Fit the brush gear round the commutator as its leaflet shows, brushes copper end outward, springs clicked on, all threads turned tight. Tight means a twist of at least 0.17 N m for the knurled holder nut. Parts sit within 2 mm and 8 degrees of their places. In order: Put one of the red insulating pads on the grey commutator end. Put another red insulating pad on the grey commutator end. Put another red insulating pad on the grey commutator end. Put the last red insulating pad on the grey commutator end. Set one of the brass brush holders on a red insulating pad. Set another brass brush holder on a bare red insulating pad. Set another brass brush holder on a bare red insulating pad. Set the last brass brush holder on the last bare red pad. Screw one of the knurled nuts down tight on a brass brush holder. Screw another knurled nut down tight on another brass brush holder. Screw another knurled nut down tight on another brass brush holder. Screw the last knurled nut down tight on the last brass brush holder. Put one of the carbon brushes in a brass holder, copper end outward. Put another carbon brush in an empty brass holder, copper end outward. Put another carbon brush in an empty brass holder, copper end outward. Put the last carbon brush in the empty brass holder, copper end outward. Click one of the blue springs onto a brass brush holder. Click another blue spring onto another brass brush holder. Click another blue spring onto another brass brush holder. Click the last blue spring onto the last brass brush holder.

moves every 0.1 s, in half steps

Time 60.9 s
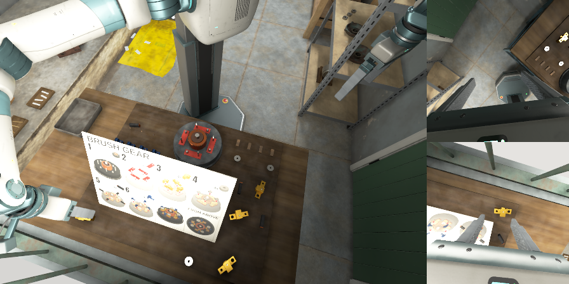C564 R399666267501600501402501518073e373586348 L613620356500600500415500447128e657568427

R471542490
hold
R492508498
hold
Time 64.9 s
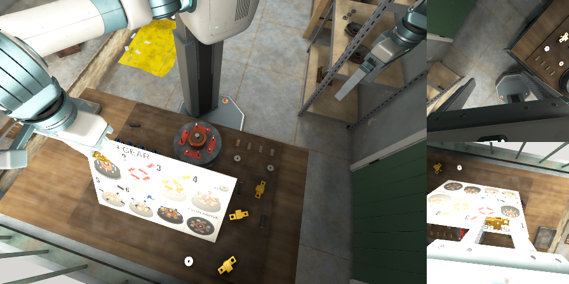C564 R438612292500600499404500528062e379577341 L613620356500600500415500447128e657568427

R620472601503504499500
R620520596
R615562585
R605598569
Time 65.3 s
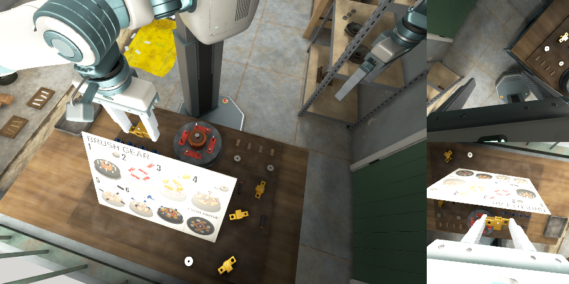C564 R460610309499600499405500530062e385572335 L613620356500600500415500447128e657568427

R595620557
R584634543e543514461
R577640533e544518459
R568638524e549520459
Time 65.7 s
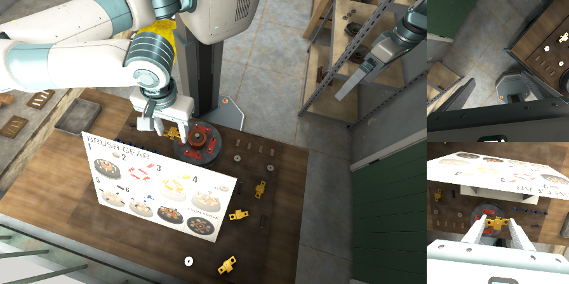C564 R474631316499600500405499530062e392574329 L613620356500600500415500447128e657568427

R562632519501498498500
R548616515
R536596509
R522572506
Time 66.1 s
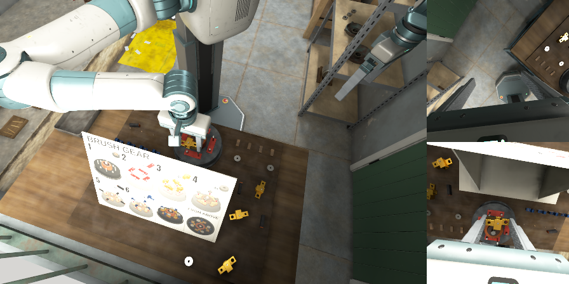C564 R483652318499600500404499530062e399579323 L613620356500600500415500447128e657568427

R511550505
R505528504
hold
hold
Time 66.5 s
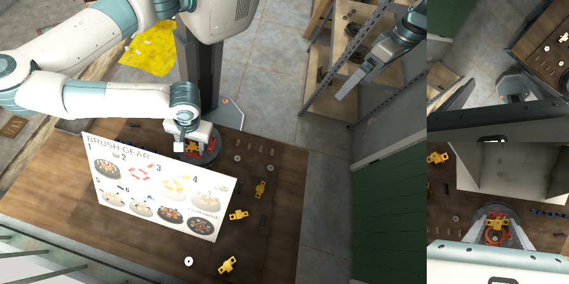C564 R484659319500600500404500530062e400581322 L613620356500600500415500447128e657568427

hold
hold
R501500503
R499502502
R499506502
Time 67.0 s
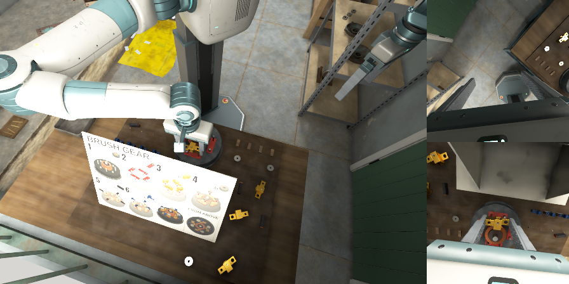C564 R485659319500600500404500530062e400581322 L613620356500600500415500447128e657568427

R501508503
R501512503
R501514503
R501516503
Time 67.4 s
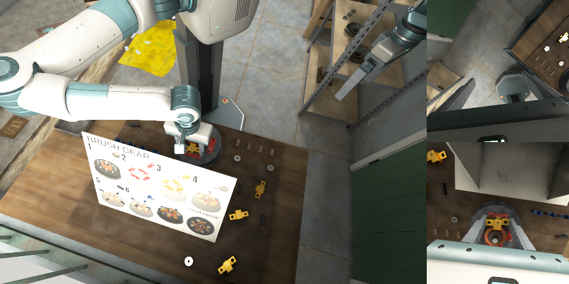C564 R485661319500600500404500530062e400582322 L613620356500600500415500447128e657568427

R501514503
R501514503
R499510502
R498506504
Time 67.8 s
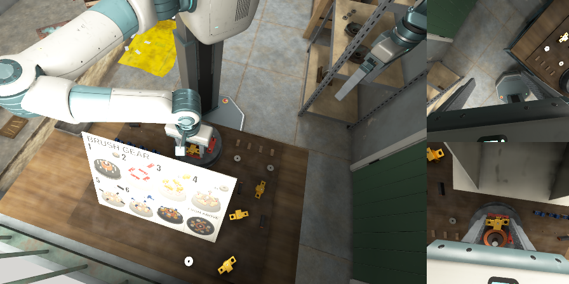C564 R485664319500600500404500530062e401583322 L613620356500600500415500447128e657568427

hold
hold
R501498503
hold
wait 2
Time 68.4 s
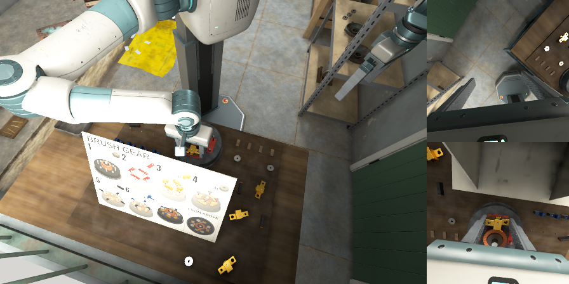C564 R484665319500600500404500530062e401584322 L613620356500600500415500447128e657568427

R501502503
R501508503
R501516503
R501520503
